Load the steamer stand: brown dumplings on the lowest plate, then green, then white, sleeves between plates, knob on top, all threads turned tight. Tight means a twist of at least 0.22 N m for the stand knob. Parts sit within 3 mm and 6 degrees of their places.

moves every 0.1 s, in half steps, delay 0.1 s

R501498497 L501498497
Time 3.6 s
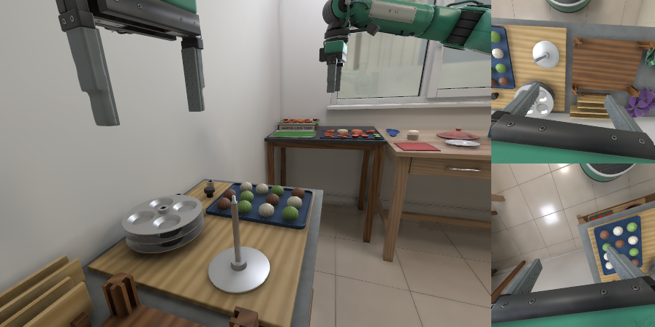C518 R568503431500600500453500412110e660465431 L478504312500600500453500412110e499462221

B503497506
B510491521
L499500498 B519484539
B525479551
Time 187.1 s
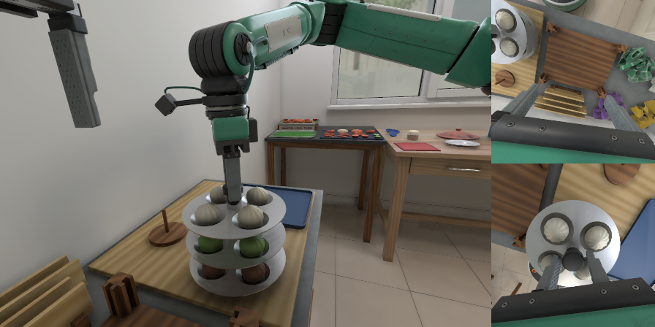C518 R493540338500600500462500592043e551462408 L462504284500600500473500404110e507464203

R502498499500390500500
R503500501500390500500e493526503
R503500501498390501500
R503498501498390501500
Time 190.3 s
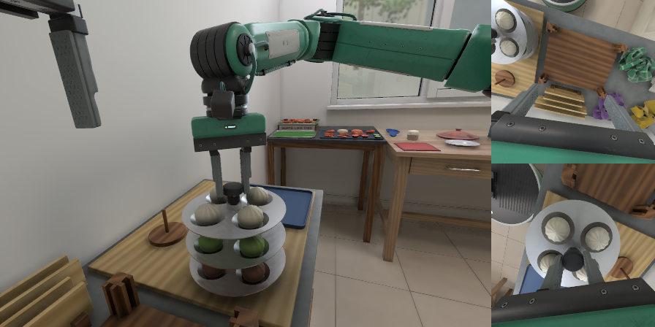C518 R493540338499600500400499499034e550468410 L462504284500600500473500404110e507464203

R503498501501610497500
R503498501501612497500
R503498501499612498500
R503498501499610498500e501478487
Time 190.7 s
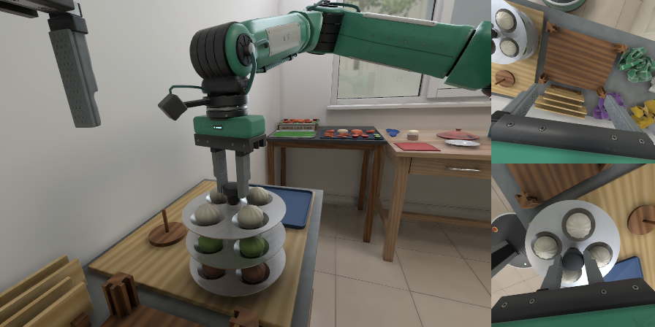C518 R493540338499600500432499573034e551463408 L462504284500600500473500404110e507464203

R501498502499608498500
R501498502499610498500
R501498502500612500500
R501498502500610500500
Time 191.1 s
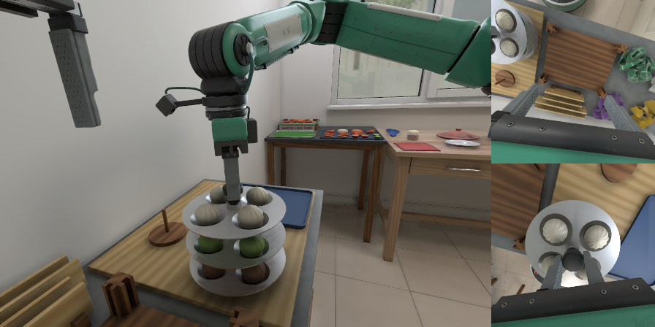C518 R493540338500600500507500600034e552458405 L462504284500600500473500404110e507464203

R501498502500610500500e503474483
R501498502501610502500
R501500502501610502500
R502500504500610500500
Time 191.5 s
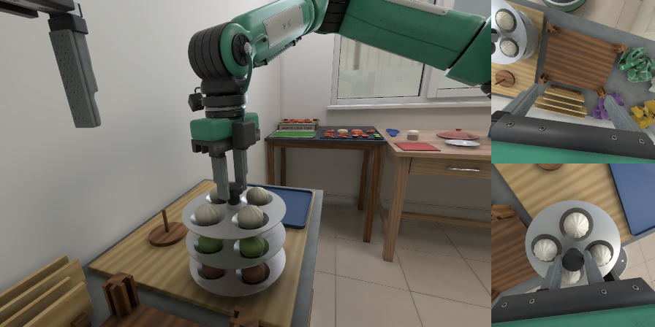C518 R493540338500600500578500563034e553452401 L462504284500600500473500404110e507464203

R502500504502610499500e503468472
R502500504502610499500
R502500504502594499510
R502498504502518499500
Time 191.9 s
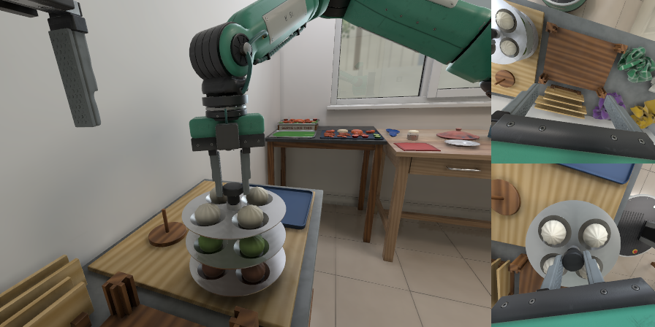C518 R493540338500600499599500487034e554445396 L462504284500600500473500404110e507464203

R503498501502438499500
R503500501500398500500
R503500501498390501500
R504498500498390501500
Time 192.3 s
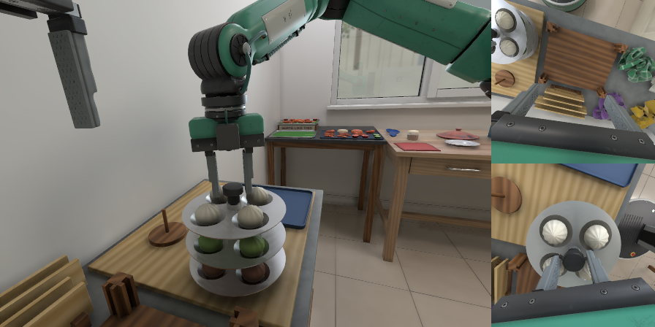C518 R493541338500600500595500530044e553451401 L462504284500600500473500404110e507464203

R504498500500390500500e492530517
R502498499501390502500
R502498499499390503500
R503500501500392500500
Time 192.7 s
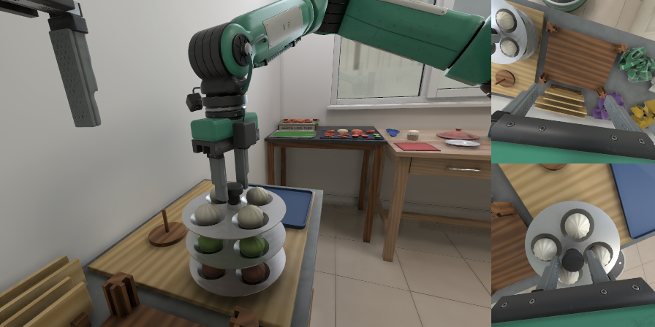C518 R493540338500600500542500591044e552457405 L462504284500600500473500404110e507464203

R503498501500392500500
R502498499500390500500e493528510
R504498498498390501500
R502498499498390501500
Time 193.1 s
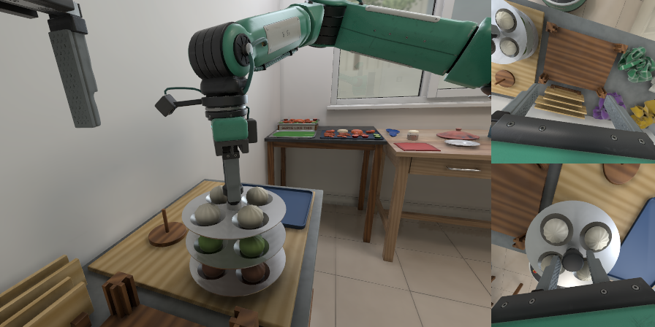C518 R493540338500600500463500593044e551463408 L462504284500600500473500404110e507464203

R503500501500390500500e494526505
R503498501500392500500
R504498498500392500500
R503498501500390500500e495522504
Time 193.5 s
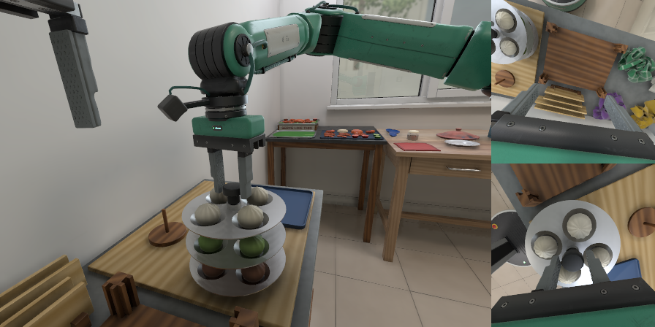C518 R493540338500600500411500546044e550466409 L462504284500600500473500404110e507464203

R503498501498390501500
R503498501498390501500
R503498501500392500500e495522502
R503500501500390500500
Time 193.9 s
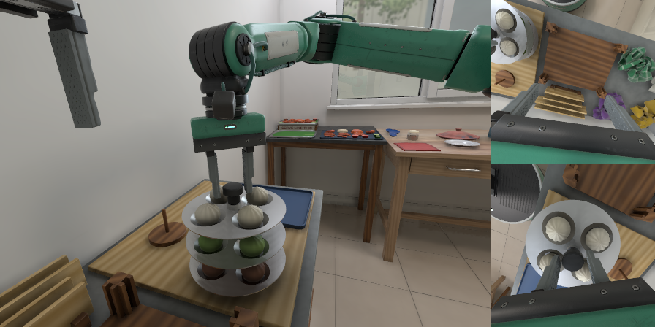C518 R493540338500600500410500457044e550472411 L462504284500600500473500404110e507464203

R502498499500390500500e496516502
R504500500500392500500
R504498500500390500500
R503498501500390500500e496518500
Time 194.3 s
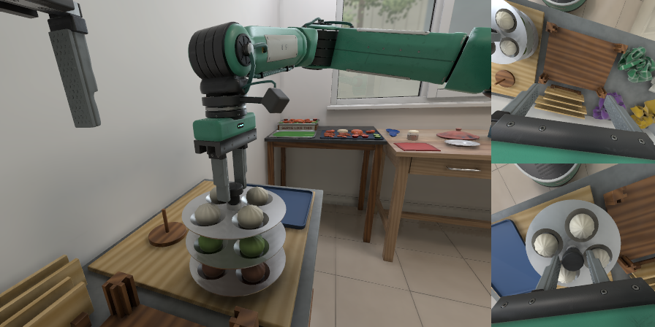C518 R493541338500600500470500405044e549476412 L462504284500600500473500404110e507464203

R501498502498398501500
R503498501500436500500
hold
R502498499
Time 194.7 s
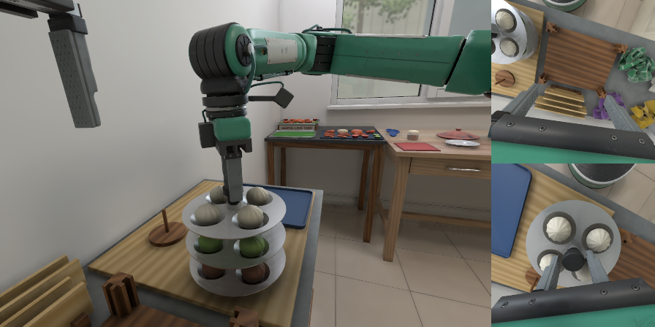C518 R493541338500600500528500404044e549478412 L462504284500600500473500404110e507464203

R502498499498500501460
R503498501498500501460
R503498501500500500460
hold
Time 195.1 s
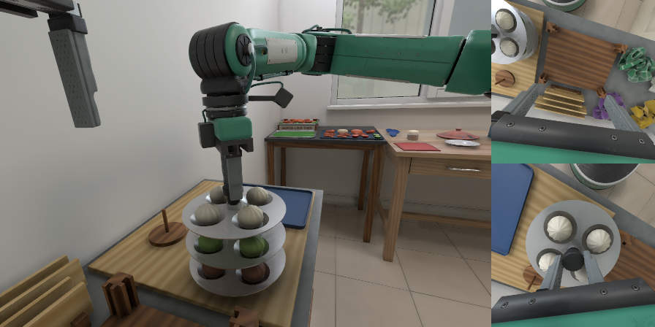C518 R493540338500600500529500404034e549478412 L462504284500600500473500404110e507464203

hold
hold
R503502501500522500500
R503506501500558500500
R503512501500584500500
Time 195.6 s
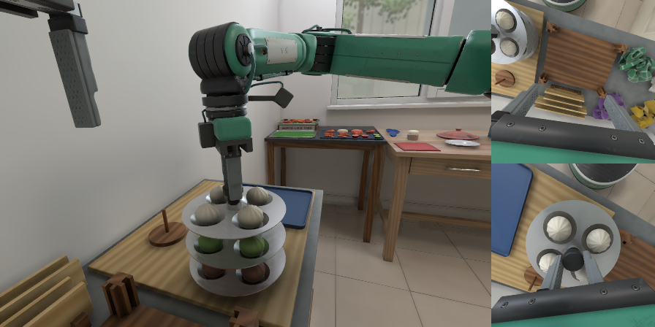C518 R493540338500600500517500402033e549477412 L462504284500600500473500404110e507464203

R503512501502594499500
R503512501502596499500
R503512501502596499500
R503512501502596499500
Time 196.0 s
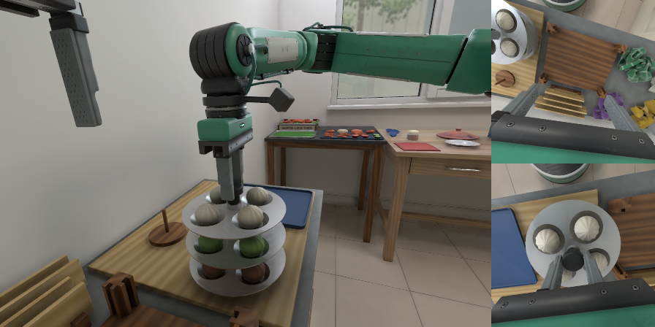C518 R493540338499600500459499409033e549476412 L463504284500600500473500404110e507464203

R503512501501594497500
R502512499501594497500
R502512499502596499500
R502512499502596499500
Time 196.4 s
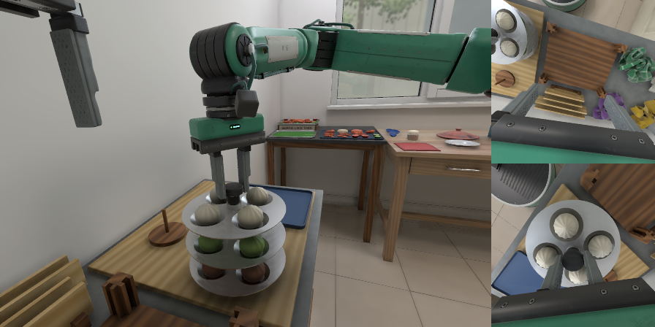C518 R493541338499600499406499465033e550474411 L463504284500600500473500404110e507464203

R502512499501594497500
R502512499499594498500
R502512499499596498500
R502512499499596498500
